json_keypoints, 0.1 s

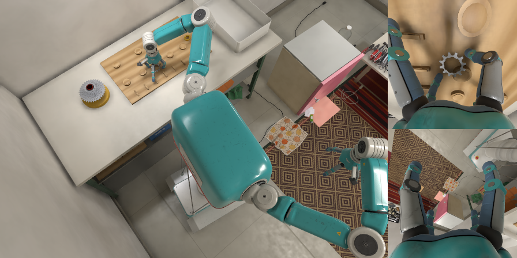R 376 -304 282, 0 0 -100, 0 100 0, 126, tips 0 -73 123, 72 0 123, 0 72 123, -72 0 123. L 1 635 27, 0 0 -100, -84 54 0, 63, tips 0 38 123, 96 0 108, 0 -38 123, -96 0 108. Base. Camera -237 -268 1332, 17 33 -93, 87 -49 -1
{"right": {"points": [375.8, -304.6, 402.3, 375.5, -377.4, 282.2, 375.9, -231.4, 282.4], "thumb": [0.0, -72.6, 123.2], "index": [72.4, 0.0, 123.3], "middle": [0.0, 72.4, 123.3], "ring": [-72.4, 0.0, 123.3]}, "left": {"points": [0.9, 635.2, 147.2, -33.8, 657.8, 27.1, 36.1, 612.7, 27.3], "thumb": [0.0, 38.2, 123.2], "index": [96.1, 0.0, 108.2], "middle": [0.0, -38.3, 123.2], "ring": [-96.4, 0.0, 108.3]}, "base": [0.0, 0.0, 0.000]}

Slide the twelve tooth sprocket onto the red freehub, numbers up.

{"right": {"points": [375.7, -304.6, 402.3, 375.4, -377.5, 282.2, 375.8, -231.4, 282.5], "ring": [-72.3, 0.0, 123.3]}, "left": {"points": [0.5, 635.3, 145.1, -34.2, 657.9, 25.1, 35.8, 612.8, 25.2], "thumb": [0.0, 38.3, 123.2], "index": [96.1, 0.0, 108.1], "middle": [0.0, -38.4, 123.1], "ring": [-95.7, 0.0, 108.3]}}
